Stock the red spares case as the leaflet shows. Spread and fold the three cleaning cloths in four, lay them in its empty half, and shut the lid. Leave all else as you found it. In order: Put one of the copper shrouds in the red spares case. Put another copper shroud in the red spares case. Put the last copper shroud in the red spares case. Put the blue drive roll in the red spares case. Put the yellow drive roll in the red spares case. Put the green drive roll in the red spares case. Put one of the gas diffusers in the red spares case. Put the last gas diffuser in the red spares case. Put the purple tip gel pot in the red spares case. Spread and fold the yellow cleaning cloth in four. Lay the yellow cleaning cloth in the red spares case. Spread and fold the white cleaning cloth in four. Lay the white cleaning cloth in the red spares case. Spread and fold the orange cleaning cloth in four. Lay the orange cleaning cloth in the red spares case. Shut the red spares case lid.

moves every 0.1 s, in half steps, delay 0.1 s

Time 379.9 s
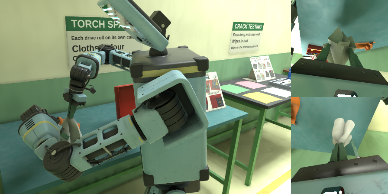C519 R416616504476597495577516438002e447550580 L410632493524572566413485548056e445603398

hold
hold
hold
hold
hold
hold
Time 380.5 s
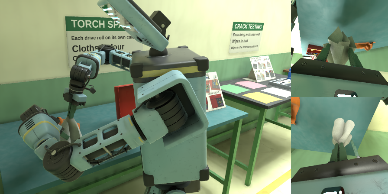C519 R416616504476597495577516438002e447550580 L410632493524572566413485548056e445603398

hold
hold
hold
hold
hold
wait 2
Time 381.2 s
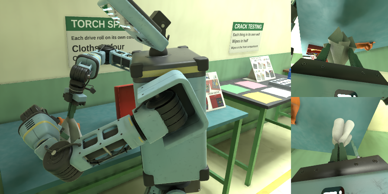C519 R416616504476597495577516438002e447550580 L410632493524572566413486548056e445603398

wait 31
L497488489500500500494
L492476477
L489470472500500500494
R498500499 L494472471498502501500
R492500500497502495500 L502480457489508503496
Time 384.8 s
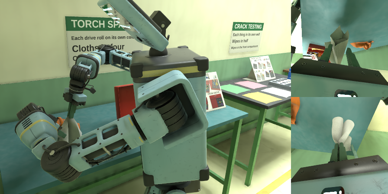C519 R416616504476597495577516438002e447550580 L408628489524572566413485547044e444601395

R484500497496506493500 L510488443477514506500
R480500496496508491500 L515492434473516509500
R480498496495506490500 L516492432471516508500
R480498498495506490500 L516492432471516508500
R480498498495508490500e496496493 L515490434473518509500
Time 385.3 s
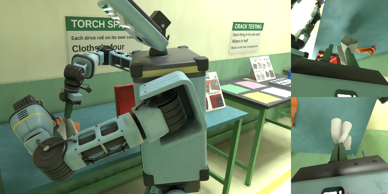C519 R412616503482598493575509434002e446551579 L411625474526584548420491559040e443593387

R480500498496508491500 L516492432473518509500
R475498493496508491500 L515492434473516509500
R456502479498510491500 L512500449478516512500e503488482
R433504464501514496500 L510510465481516515500
R423504455503514497500 L510516472485516516500
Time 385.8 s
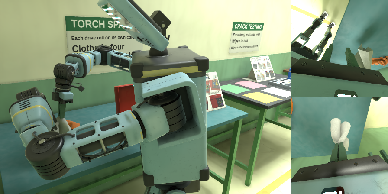C519 R405616501490599490569500428002e444551575 L415623457522595522431499572040e442586381

R424504453503514497500 L508516471485514516500
R424502453502516499500 L510514472485514516500
R431504459502516499500 L509512476485514516500
R457502475 L506508485491510510500
R484500491
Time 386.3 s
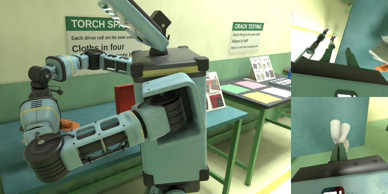C519 R384617489493600494559500419002e434554554 L417627449508599506441500581040e443585377

R498500501
hold
hold
hold
hold
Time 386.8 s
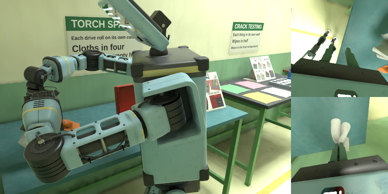C519 R382617488492600495558500418002e434554552 L418628449507600504443501582040e443585376

R500518500501502498500
R500536500
R498546499
R499540502
R512532508
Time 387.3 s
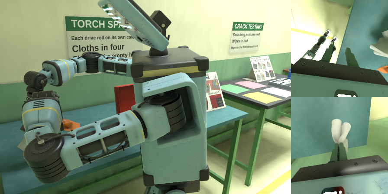C519 R382623488493600495557500418002e433557551 L418628449508600505443501582040e443585376

R522520517
R529514521
R531516522
R536522525e511498534
R542526529
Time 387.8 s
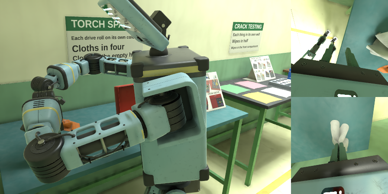C519 R387629492493600495557500418002e435560557 L418628449507600505443501582040e443585376

R543528531
R543530531
R538532526
R531534522
R529534521
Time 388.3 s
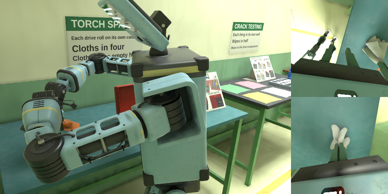C519 R399637500493600495557500418002e439561568 L418628449507600505443501582040e443585376

R527532520
R527534520
R529536521
R526536518
R521540514
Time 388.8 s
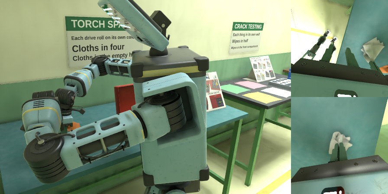C519 R407647505493600495557500418002e442565574 L418628449508600505443501582040e443585376

R519542514
R519542514
R521540514
R519538514
R512524508
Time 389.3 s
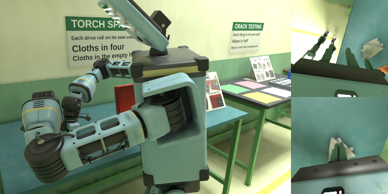C519 R413658509493600495557500418002e444571577 L418628449508600505443501582040e443585376

R503508503
hold
hold
R500500500500500500535 L486514519502490501497
L472528540502480499500
R500500500 L467534549503476497500
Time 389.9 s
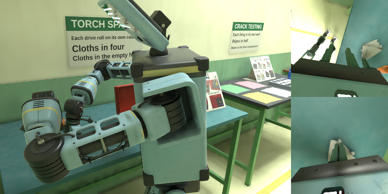C519 R415661510493600495557500418006e445572577 L417629450507600505440500580037e443585378

R501496502 L467534549505474497500
R503484503e499484504 L468534545505474497500
R505472506e502478507 L468532545503474497500
R504466507 L468532547502476499500
R501466511500502500500 L467532549504476499500
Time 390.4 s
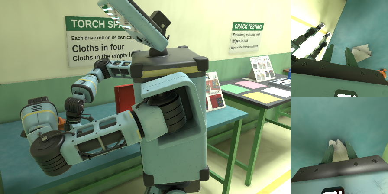C519 R415658511493600495557500418037e445570578 L408638463509599510423500564037e441590391

R491476518500510500500 L470536547505476497500
R478480527500520500500 L468532545505476497500
R470482531500524500500 L471532542504476499500
R468482530500522500500 L476532539502478501500
R470484531499522502500 L478532540502480501500
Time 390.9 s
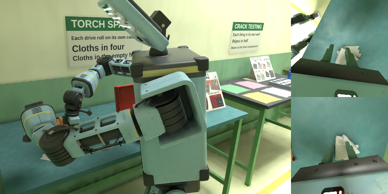C519 R411651517492600496547500412037e448566582 L399647476508598516411500545037e440593405

R470484531499524502500 L478532540504480499500
R472484532500524500500 L478532540504478499500
R470482531500522500500 L476532539504478499500
R470482531499522502500 L478532540502480499500
R473484530499522502500 L481530536502482501500
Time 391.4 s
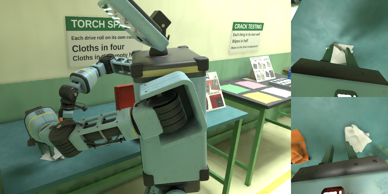C519 R403646525491600497527500404037e450565585 L393655487506598521403500526037e442594419

R482490518 L488518521502488501500
R494496507502504501500 L494506507
L498500499
R501500498500500500500
L500502500499500502497
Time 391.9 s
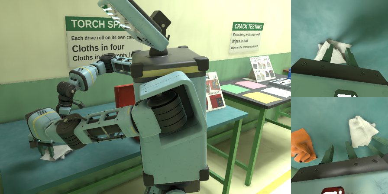C519 R400644529490599499517501401037e451564586 L390659492504597522402500517037e444593428

L495504503500502500500
L491506504502504499500
L489506503502504501500
L491508502502504501500
L496506501
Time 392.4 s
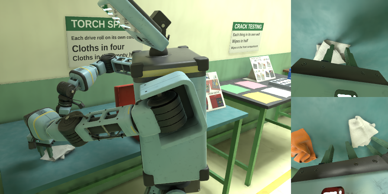C519 R400644529490599499517500401037e451564586 L388660492504597523402500519034e445592432

L498504501
hold
L500500500
hold
hold
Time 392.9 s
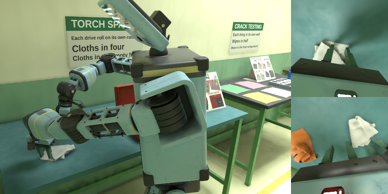C519 R400644529490599499517500401037e451564586 L387661492504597524402499520034e445592435

hold
L500502500
L500504500
hold
L499502502e499490504
hold
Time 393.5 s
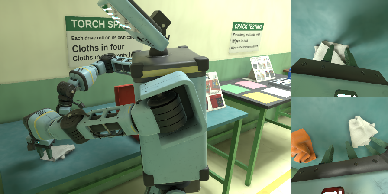C519 R400644529490599499517500401037e451564586 L387662492504597524402499520034e446592435

hold
L502502501
Le498490501
L499500502
hold
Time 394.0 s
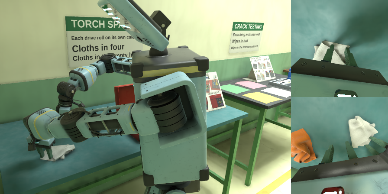C519 R400644529490599499517500401037e451564586 L388663492505597524402500520034e445590435

hold
hold
L499500498
hold
hold
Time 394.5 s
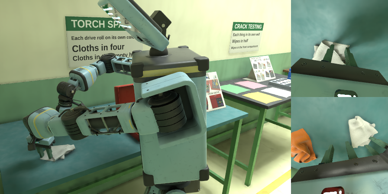C519 R400644529490599499517500401037e451564586 L387662492505597524402500520034e445589436

hold
L500502500
L500504500
L501502502
hold
hold
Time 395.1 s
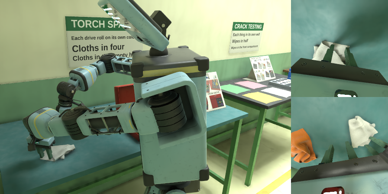C519 R400644529490599499517500401037e451564586 L387663493505597524402500520034e446589437

hold
L498500499500500500497
hold
L500500500
L500500500500500500497
hold
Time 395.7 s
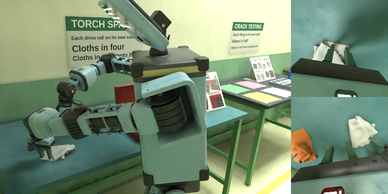C519 R400644529490599499517500401037e451564586 L387663493505597524402500520028e446589437

L500500500500500500497
hold
L500500500500500500497
hold
L500500500500500500497
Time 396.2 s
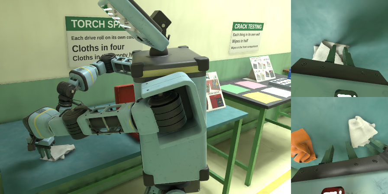C519 R400644529490599499517500401037e451564586 L387663493505597524402500520022e446589437

hold
L500500500500500500497
hold
L500500500500500500497
hold
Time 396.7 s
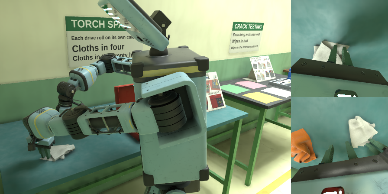C519 R400644529490599499517500401037e451564586 L387663493505597524402500520016e446589437

L500500500500500500497
hold
L500500500500500500497
hold
L500500500500500500497
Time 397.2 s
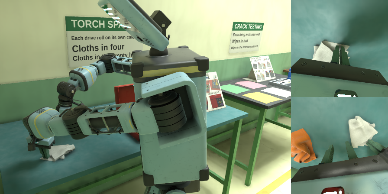C519 R400644529490599499517500401037e451564586 L387663493505597524402500520005e446589437

hold
L500502500
hold
hold
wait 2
L502500499
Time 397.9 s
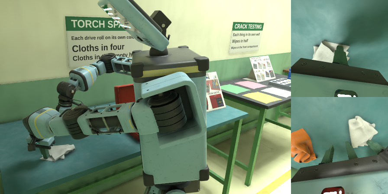C519 R400644529490599499517500401037e451564586 L387663493504597524402500520000e446589438

L504500495 B501499498
L503500488500498500500 B503498496
L506500485 B506498494
L507500481500496500500e481500443 B507497492
L508500477500496500500 B507497491
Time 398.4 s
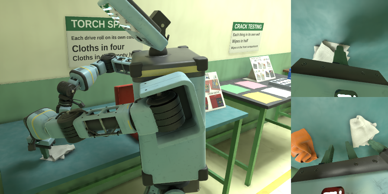C519 R399644531490599499516500401037e451564588 L387663493505597523402500521000e442590432

L510500478500496500500 B507497491
L513498483 B507497492
L508500485500498500500 B505498493
L505500489 B503499496
B502499498
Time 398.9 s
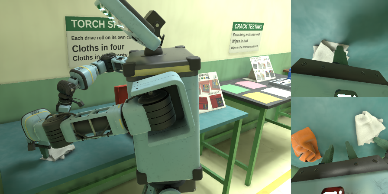C519 R397644536490599499513500401037e451564591 L387663493505597523402500521000e433590424

hold
hold
hold
hold
L500500498500500500535
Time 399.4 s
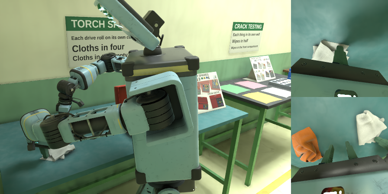C519 R397644537490599499513500401037e451564592 L387663493505597523402500521000e433590423

L500498498
hold
L499500498
L500504498
L500506498
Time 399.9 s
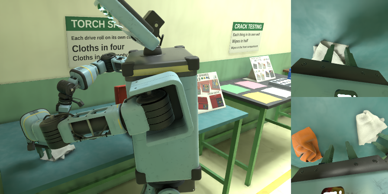C519 R397644537490599499513500401037e451564592 L387663492505597523402500521035e432590422

hold
L500502500
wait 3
L500502500
L500506502
L500508502
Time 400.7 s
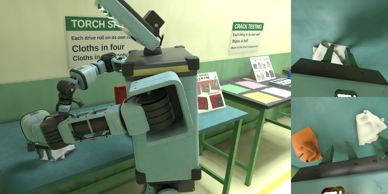C519 R397644537490599499513500401037e451564592 L387664492505597523402500521035e433591422

L501506502
L502508500
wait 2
L502506500500500500497
hold
L500506500500500500497
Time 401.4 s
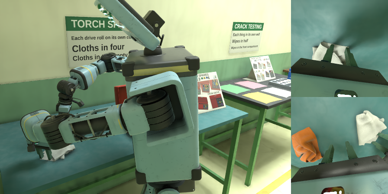C519 R397644537490599499513500401037e451564591 L387664492505597523402500521035e433591423

hold
L500506500500500500497
hold
L500504500500500500497
hold
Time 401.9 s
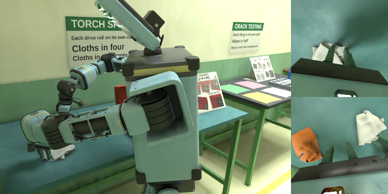C519 R397644537490599499513500401037e451564592 L387664492505597523402500521028e433591423

L500506500500500500497
hold
L502506499500500500497
hold
L500506500500500500497
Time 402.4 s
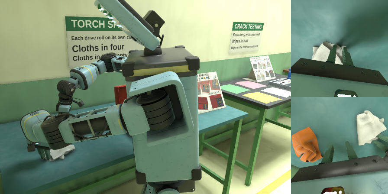C519 R397644537490599499513500401037e451564592 L387664492505597524402500521019e433591423

hold
L500506498500500498497
hold
L500508500500500500497
hold
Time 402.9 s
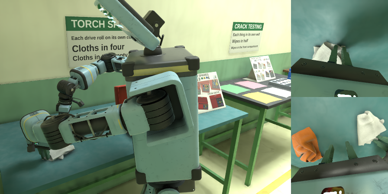C519 R397644537490599499513500401037e451564592 L387664492505597524402500521014e433591423

L502506499500500500497
hold
L500506498500500500497
hold
L500508498498500500500
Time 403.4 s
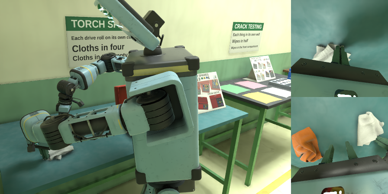C519 R397644537490599499513500401037e451564592 L387664492505597524402500521003e433591423

hold
hold
L500506498500500500507
hold
hold
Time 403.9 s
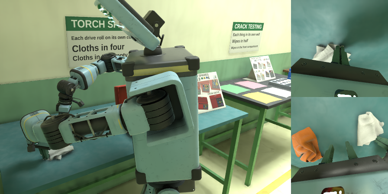C519 R397644537490599499513500401037e451564592 L387664492505597524402500521003e433591423

hold
hold
L500508498
hold
hold
hold
L500506498
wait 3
R485500492500504498500 L502498492498500500492
R469500484499508494500 L504490484496500499500
